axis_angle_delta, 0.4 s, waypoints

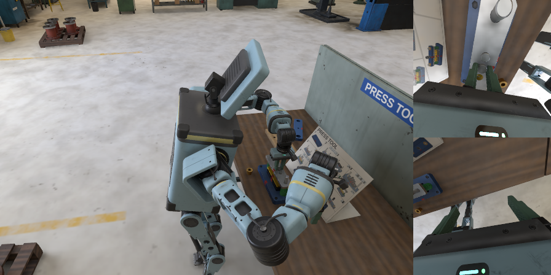R 345 -350 315, 0 1 -100, 0 -100 -1, 110. L 383 51 130, -1 -1 -100, -99 -10 1, 20. Base. Camera -54 -941 1087, 5 80 -60, 100 -6 0

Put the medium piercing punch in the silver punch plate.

right position: 0.0 0.0 0.0
left position: 0.0 0.0 -0.8; rotation: -0.66 -0.74 0.11 0.1; gripper: 0.0
base: 0.0 0.0 0.0
